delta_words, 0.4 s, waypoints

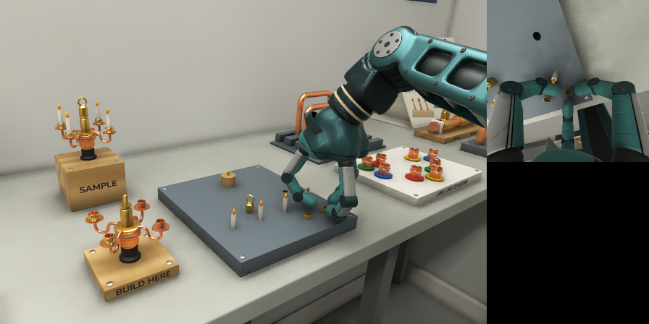R 138 272 515, 0 100 0, 96 0 -29, 25, tips 0 -21 137, 18 10 136, -18 10 136. Camera 286, 1 36 93, 100 -4 0

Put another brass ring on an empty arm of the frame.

R down 3 tipaway 0 close 4t500504500i498499500m502499500
